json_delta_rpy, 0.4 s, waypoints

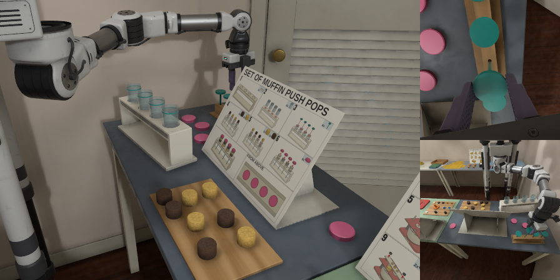R 857 173 157, 1 0 -100, 99 11 1, 40. Base. Camera 187 -840 550, 43 78 -45, 88 -48 0

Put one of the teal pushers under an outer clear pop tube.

{"arm": {"position": {"x": -118.8, "y": 49.0, "z": 79.3}, "rotation": {"roll": -0.1, "pitch": 0.3, "yaw": 0.0}, "grip": 0.31}, "base": {"forward": -0.1, "left": -0.1, "turn_left": 0.0}}
